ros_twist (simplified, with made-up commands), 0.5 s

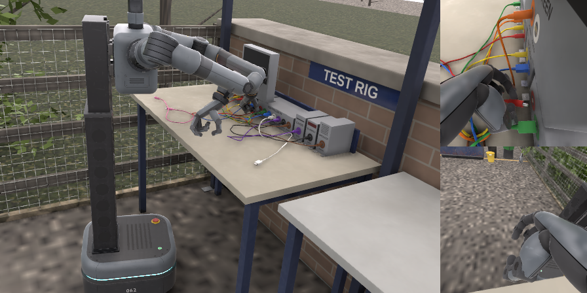R 280 -436 990, 4 -47 -88, -97 19 -15, 18, tips 17 23 108, 26 71 109, 6 44 75, -13 40 67. L 654 134 870, 54 2 -84, 53 -79 32, 0, tips 13 -36 107, 25 -54 110, 6 -45 64, -14 -43 57. Base. Camera -24 -1766 1568, 24 88 -41, 97 -23 7

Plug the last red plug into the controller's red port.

right_twist: {linear: {x: 0.000, y: 0.000, z: 0.000}, angular: {x: 0.00, y: 0.00, z: 0.00}}
right_gripper: {position: 0.018}
right_thumb: {thumb_x: 0.000, thumb_y: 0.000, thumb_z: 0.000}
right_index: {index_x: 0.000, index_y: 0.000, index_z: 0.000}
right_middle: {middle_x: 0.000, middle_y: 0.000, middle_z: 0.000}
right_ring: {ring_x: 0.000, ring_y: 0.000, ring_z: 0.000}
left_twist: {linear: {x: -0.005, y: -0.001, z: 0.001}, angular: {x: 0.00, y: 0.00, z: 0.00}}
left_gripper: {position: 0.000}
left_thumb: {thumb_x: -0.002, thumb_y: 0.008, thumb_z: 0.006}
left_index: {index_x: 0.000, index_y: -0.009, index_z: 0.007}
left_middle: {middle_x: 0.000, middle_y: 0.000, middle_z: 0.000}
left_ring: {ring_x: 0.000, ring_y: 0.000, ring_z: -0.002}
cmd_vel: {linear: {x: 0.000, y: 0.000}, angular: {z: 0.000}}
